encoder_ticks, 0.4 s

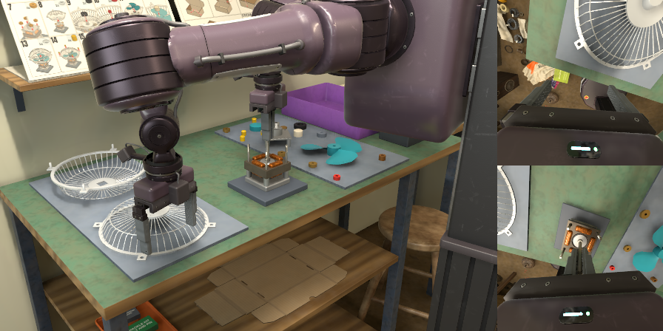R joints 112 28 -125 111 -61 10 -18, 429 -113 151, -1 0 -100, 15 -99 0, 8. L joints 89 69 -110 117 -71 -10 136, 379 299 92, 0 0 -100, 0 -100 0, 110. Torso joints 779. Base. Camera -218 866 589, 54 -74 -41, -81 -58 -1
3319,2364,627,3313,1360,2158,1838,8,3065,2835,792,3379,1239,1939,3598,110,779,0,0,2048

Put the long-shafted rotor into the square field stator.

3318,2359,627,3313,1358,2153,1842,23,3065,2835,792,3379,1240,1939,3598,110,779,0,0,2048
